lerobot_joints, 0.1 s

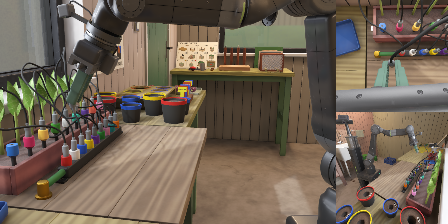R joints -15 30 57 -15 68 26, 694 48 197, 47 -12 -88, -16 -99 5, 12. Torso joints 227. Base. Camera 522 716 314, -2 -98 -22, -100 2 0
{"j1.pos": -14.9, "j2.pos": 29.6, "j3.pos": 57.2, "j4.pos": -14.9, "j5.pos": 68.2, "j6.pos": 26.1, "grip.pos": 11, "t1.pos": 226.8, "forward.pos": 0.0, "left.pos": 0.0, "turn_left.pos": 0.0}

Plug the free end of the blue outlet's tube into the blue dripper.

{"j1.pos": -15.8, "j2.pos": 34.4, "j3.pos": 55.8, "j4.pos": -19.4, "j5.pos": 58.9, "j6.pos": 33.2, "grip.pos": 0, "t1.pos": 226.7, "forward.pos": 0.2, "left.pos": 0.1, "turn_left.pos": 0.0}
